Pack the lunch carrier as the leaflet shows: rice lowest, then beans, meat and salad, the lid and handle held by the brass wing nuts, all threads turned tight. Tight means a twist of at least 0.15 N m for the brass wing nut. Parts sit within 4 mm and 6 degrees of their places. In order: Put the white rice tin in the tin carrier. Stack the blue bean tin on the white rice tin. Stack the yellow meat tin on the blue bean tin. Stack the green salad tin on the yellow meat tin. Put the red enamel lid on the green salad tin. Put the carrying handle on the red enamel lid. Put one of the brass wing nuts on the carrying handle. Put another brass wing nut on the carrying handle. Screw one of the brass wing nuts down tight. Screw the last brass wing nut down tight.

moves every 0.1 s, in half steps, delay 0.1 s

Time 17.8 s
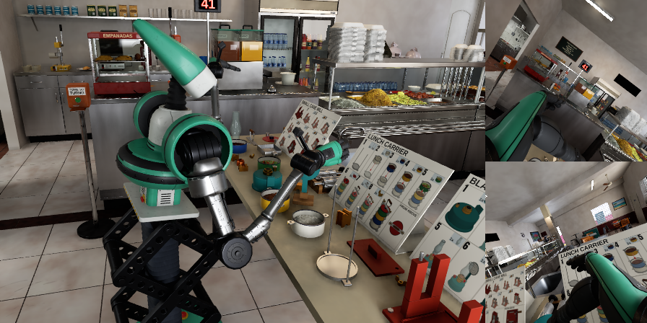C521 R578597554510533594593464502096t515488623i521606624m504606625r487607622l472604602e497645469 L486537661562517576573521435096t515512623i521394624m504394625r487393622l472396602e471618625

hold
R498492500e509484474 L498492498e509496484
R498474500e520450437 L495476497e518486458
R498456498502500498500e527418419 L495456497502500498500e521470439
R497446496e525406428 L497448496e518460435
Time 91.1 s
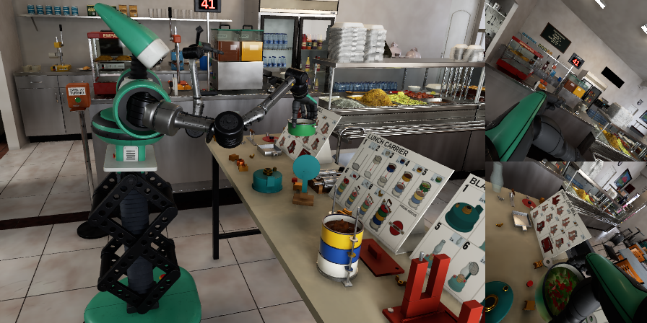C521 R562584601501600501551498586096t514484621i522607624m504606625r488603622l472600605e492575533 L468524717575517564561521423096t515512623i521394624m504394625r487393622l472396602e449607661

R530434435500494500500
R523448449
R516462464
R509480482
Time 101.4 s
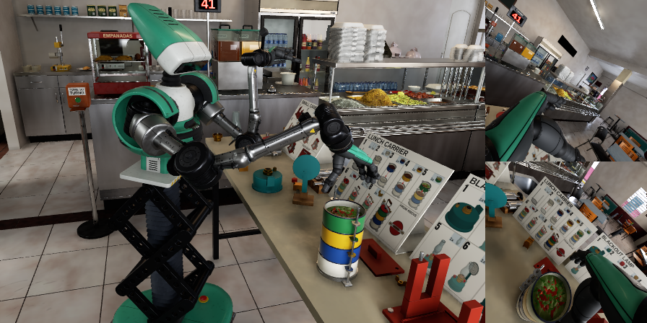C521 R571591466499600503586499550096t515474615i521619616m504620617r488621613l472616594e476576458 L555524637597517517514521403096t515512623i521394624m504394625r487393622l472396602e511607599

R510476488498550500500
R510482488498552500500
R510484490498552498500
R511486492498552498500
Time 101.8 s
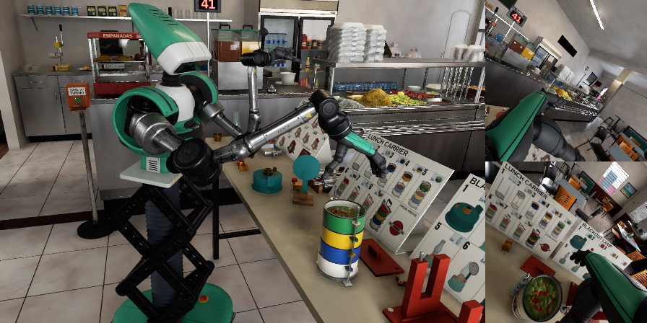C521 R573585464499600502598500519096t515474615i521619616m504620617r488621613l472616594e475574457 L555524637597517517514521403096t515512623i521394624m504394625r487393622l472396602e511607599

R511486492498552500500
R510486490498550500500
R510486490498546500500
R510484490498538500500e512478508
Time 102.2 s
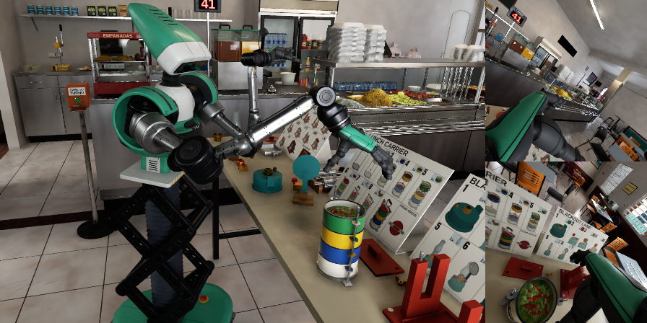C521 R575582462500600501598500482096t515474615i521619616m504620617r488621613l472616594e477573458 L555524637597517517514521403096t515512623i521394624m504394625r487393622l472396602e511607599

R511484492498528500500e512480510
R507488493500516500500
R503494495500506500500
hold
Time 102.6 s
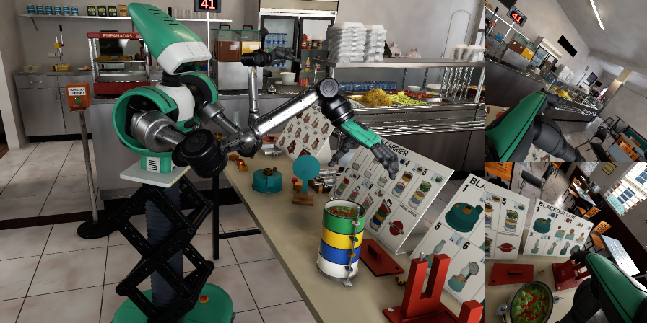C521 R577579460500600500592500462096t515474615i521619616m504620617r488621613l472616594e479570460 L555524637597517517514521403096t515512623i521394624m504394625r487393622l472396602e511607599

hold
R498500502500500500500
hold
hold
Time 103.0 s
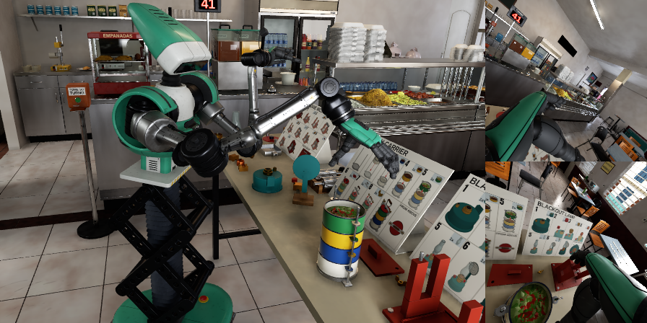C521 R577579460500600500592500461096t515474615i521619616m504620617r488621613l472616594e479569460 L555524637597517517514521403096t515512623i521394624m504394625r487393622l472396602e511607599

B500502503
B498506512
B495513525
B493521538
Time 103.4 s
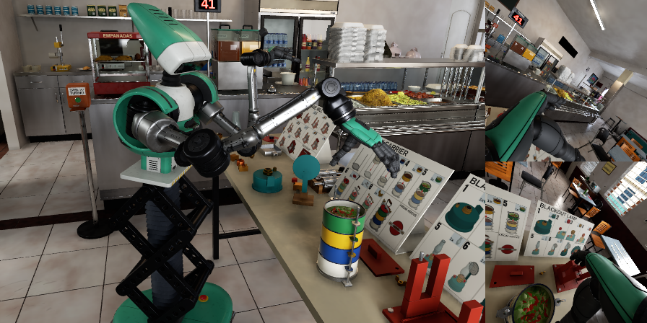C521 R579580463500600500593500463096t515474615i521619616m504620617r488621613l472616594e481569462 L553524640597517520516521404096t515512623i521394624m504394625r487393622l472396602e510607600

B491528550
B488533561
B486536570
B484539575
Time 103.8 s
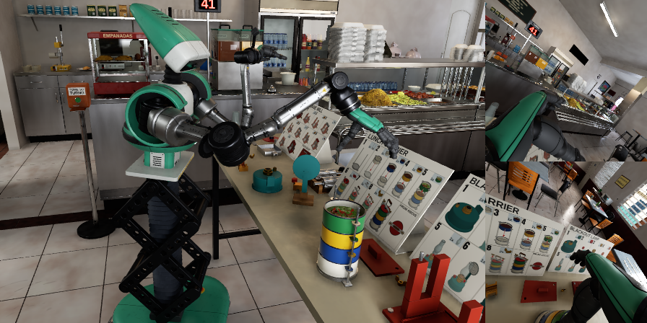C521 R592579500500600500598500478096t515474615i521619616m504620617r488621613l472616594e493569480 L540524670593517534530521407096t515512623i521394624m504394625r487393622l472396602e504607621

B484541578
B483542580
B484541579
B485540575
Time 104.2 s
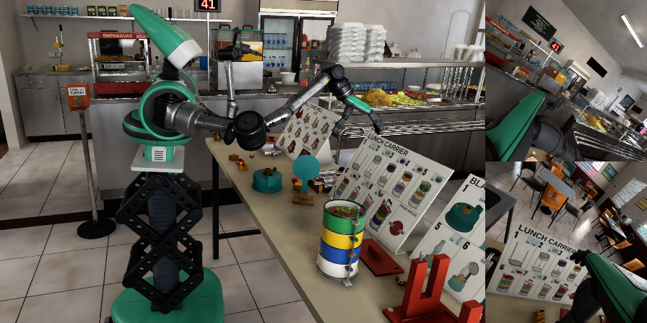C521 R600579555500600500600500500096t515474615i521619616m504620617r488621613l472616594e508569513 L511524709583517554550521416096t515512623i521394624m504394625r487393622l472396602e488607653

B486537569
B488532561
B490526550
B493520538
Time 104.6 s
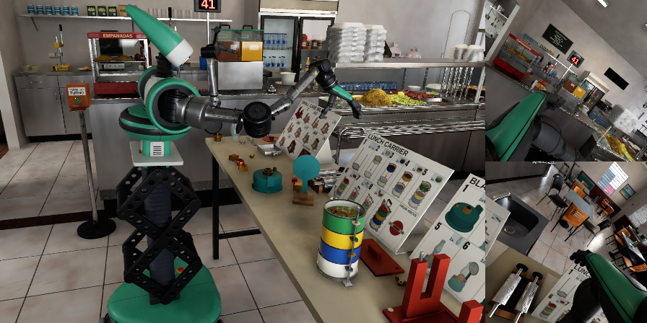C521 R597579602500600499598500519096t515474615i521619616m504620617r488621613l472616594e516569545 L480524737571517568565520427096t515512623i521394624m504394625r487393622l472396602e467607678

B496513525
B499506512
B501504508
B505508516
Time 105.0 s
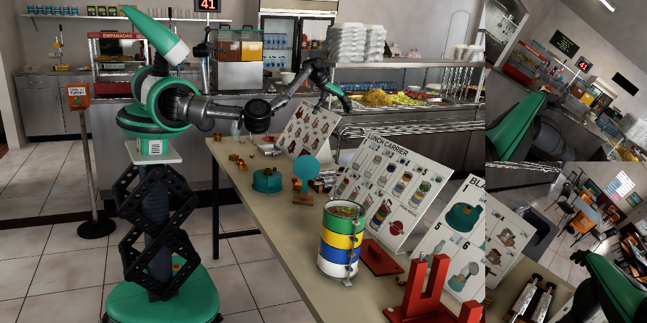C521 R594579617500600500597500525096t515474615i521619616m504620617r488621613l472616594e517569558 L469524745567517573570520431096t515512623i521394624m504394625r487393622l472396602e458607687

B508514530
B512521543
B514527555
B517531564
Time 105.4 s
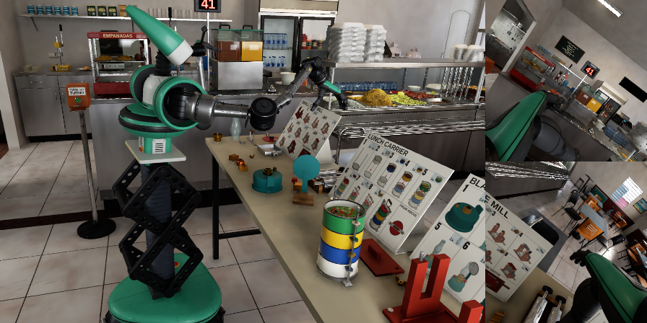C521 R595579640500600500594500534096t515474615i521619616m504620617r488621613l472616594e522569571 L458524755559517579576521438096t515512623i521394624m504394625r487393622l472396602e453607695

B519534572
R500498498 B520537577
B520539580
B520538580
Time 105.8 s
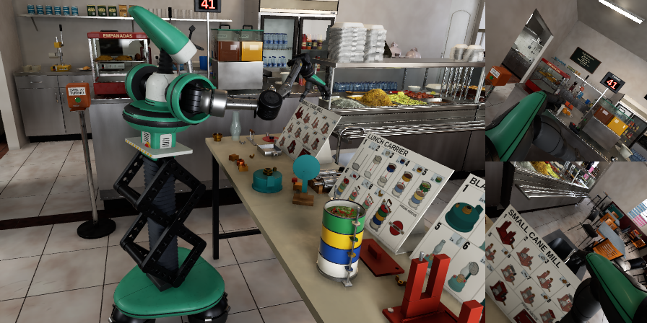C521 R587579694500600500585500553096t515474615i521619616m504620617r488621613l472616594e529569609 L430524778542517589587521455096t515512623i521394624m504394625r487393622l472396602e437607717

B519537578
B518535573
B517532566
B515527557
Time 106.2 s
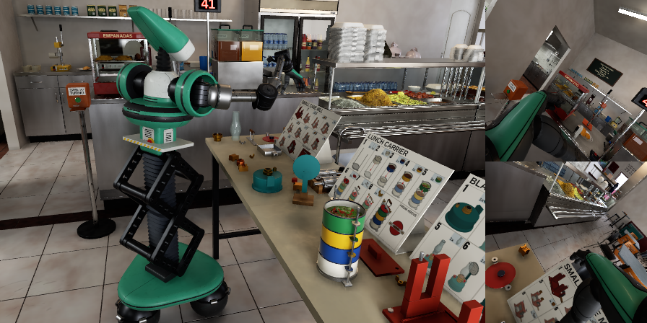C521 R566579747500600500571500570096t515474615i521619616m504620617r488621613l472616594e529569652 L394524795522517596595521475096t515512623i521394624m504394625r487393622l472396602e415607737

B513522547
B509516534
B506510521
hold
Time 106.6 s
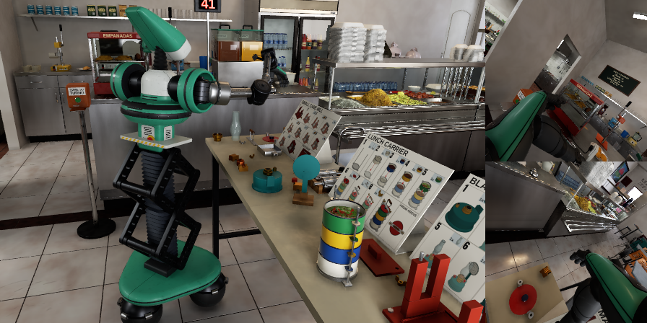C521 R550579774500600499562500578096t515474615i521619616m504620617r488621613l472616594e524569678 L373525801510517598597520487096t515512623i521394624m504394625r487393622l472396602e399607747

hold
hold
hold
hold
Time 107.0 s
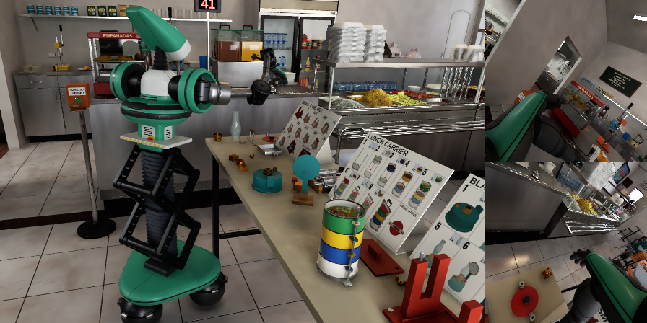C521 R549579774500600500562500579096t515474615i521619616m504620617r488621613l472616594e523569681 L373524799509517598597521488096t515512623i521394624m504394625r487393622l472396602e398607747

hold
hold
hold
hold
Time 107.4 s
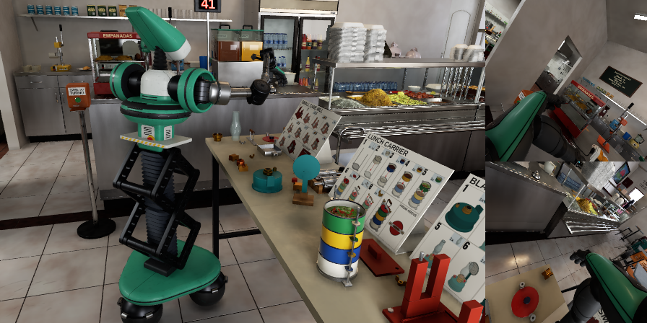C521 R549579775500600500562500579096t515474615i521619616m504620617r488621613l472616594e523569681 L372524800509517598597521488096t515512623i521394624m504394625r487393622l472396602e398607747

hold
hold
Rt500501501i501499501
Rt501504503i501496504m501497502r499488504l500499501
Rt501508505i502489507m502492505r500448500l501472513
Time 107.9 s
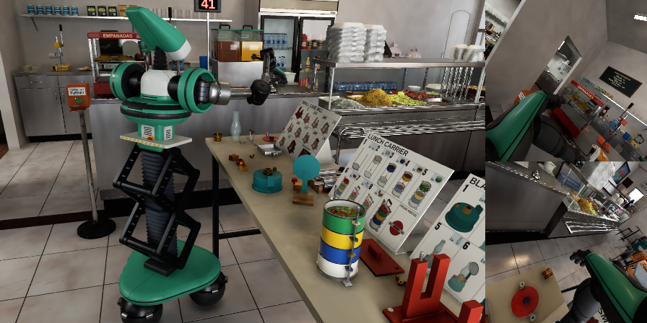C521 R549579775500600500562500579096t515474615i521619616m504620617r488621613l472616594e523569681 L372524800509517598597521488096t515512623i521394624m504394625r487393622l472396602e398607747

Rt499511507i502488507m502489508r501428477l505437503
Rt501510506m502489507r502438453l507428474
Rm501493504r502470458l505454454
Rt500503501
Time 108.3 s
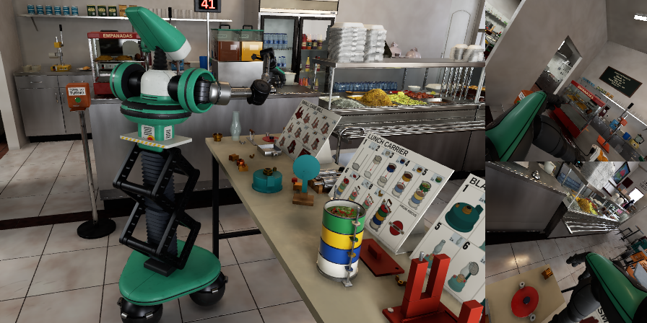C521 R549579775500600500562500579096t515485622i523608623m506610624r489548593l477553597e523569681 L372524800509517598597521488096t515512623i521394624m504394625r487393622l472396602e398607747

Rr501499491
Rr500500495l501500498
Rl501500498
Rr500500498
